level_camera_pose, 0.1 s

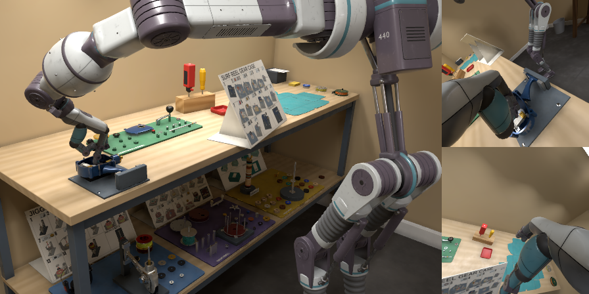R 165 17 1769, 0 100 0, -43 0 90, 119, tips 21 -14 152, 30 130 154, 6 130 155. L -372 516 1169, -1 100 -1, -84 -2 -54, 0, tips 29 -54 100, 25 -62 154, 8 -54 93. Base. Camera 584, 1 37 93, 100 -3 0
R541504692500600500457500590119t500500500i500500500m500500500 L407629542499600499416498446000t500500500i500500500m500500500 B500500500

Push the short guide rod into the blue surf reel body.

L407629542498600498417497444000t500500499i498491502
